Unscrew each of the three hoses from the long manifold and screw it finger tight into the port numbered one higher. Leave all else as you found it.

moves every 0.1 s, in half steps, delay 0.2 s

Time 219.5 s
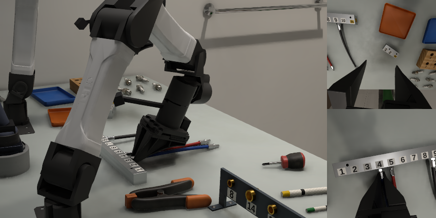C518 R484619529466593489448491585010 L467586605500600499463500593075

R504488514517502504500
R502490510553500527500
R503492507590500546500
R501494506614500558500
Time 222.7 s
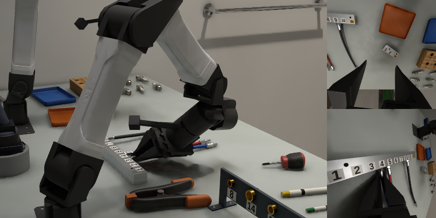C518 R484619530440568541461430560010 L467586605500600499463500593075

R506504508393504439500
R506502508390504436500
R504502509414504448500
R503502512445504463510
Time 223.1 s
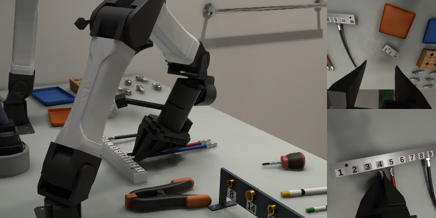C518 R484619529462592497448482584010 L467586605499600499463500593075

R502496514484502483509
R501490517517502504500
R502492514553500527500
R505494511590500546500
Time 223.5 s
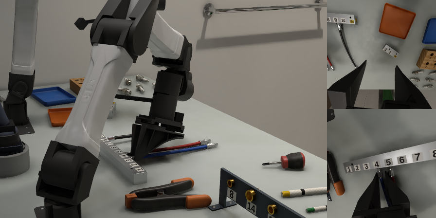C518 R485618529479593468449517584019 L467586605499600499463500593075

R501496508617500559500
R496498502621498559500
R489500496598496545500
R491500493565498531487
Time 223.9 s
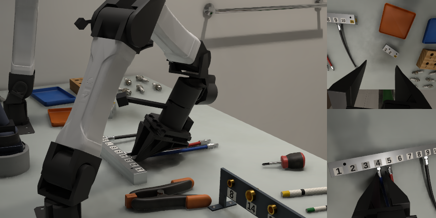C518 R485618530453587514452462579019 L467586605499600499463500593075

R497492499526500510500
R502490504491500493500
R504498505449502472500
R507506506412502453500
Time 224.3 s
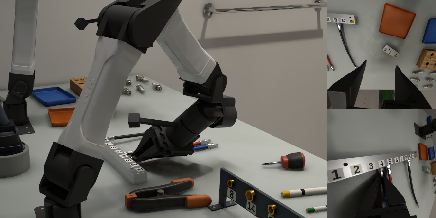C518 R484618530440570540460431561010 L467586605499600499463500593075

R506506504391504438500
R506504504387504435500
R505502507412504447500
R505502511443504464510
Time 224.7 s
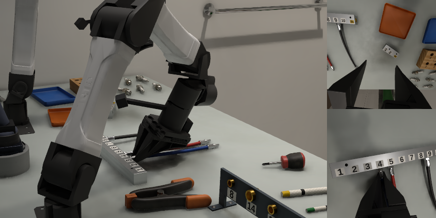C518 R484619529462592497448481583010 L467586605499600499463500593075

R502496514482504484509
R500490515516502502500
R500492511555500526500
R503492507590500546500
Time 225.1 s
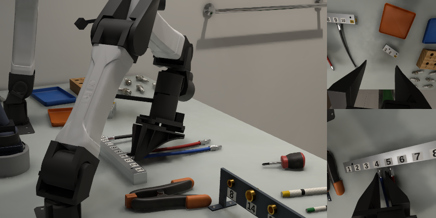C518 R485618529478592468449517584019 L467586605499600499463500593075

R501494506615500559500
R495496504619498558500
R490498498596496546500
R489498494563498530487
